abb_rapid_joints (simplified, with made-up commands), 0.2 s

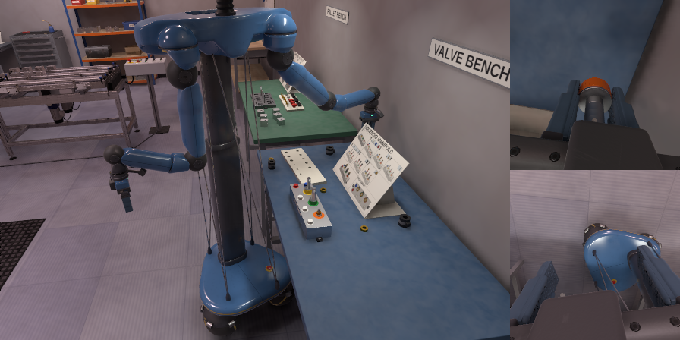R joints 97 -6 121 0 -115 0, 43 -513 142, 0 0 -100, -99 12 0, 94. L joints 89 42 51 0 -92 70, 89 802 136, 0 0 -100, 36 93 0, 35. Torso joints 828. Base. Camera 1294 -594 959, -75 41 -52, 50 87 -3
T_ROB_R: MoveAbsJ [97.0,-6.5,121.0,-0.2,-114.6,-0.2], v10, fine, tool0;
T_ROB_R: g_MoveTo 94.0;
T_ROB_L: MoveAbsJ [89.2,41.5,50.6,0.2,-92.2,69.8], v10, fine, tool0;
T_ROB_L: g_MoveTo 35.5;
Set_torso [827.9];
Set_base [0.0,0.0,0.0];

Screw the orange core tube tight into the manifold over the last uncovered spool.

T_ROB_R: MoveAbsJ [96.9,-6.9,119.8,-0.2,-113.0,-0.1], v60, fine, tool0;
T_ROB_L: MoveAbsJ [89.2,41.8,48.6,0.2,-90.4,69.8], v60, fine, tool0;
T_ROB_L: g_MoveTo 25.5;
Set_torso [846.4];
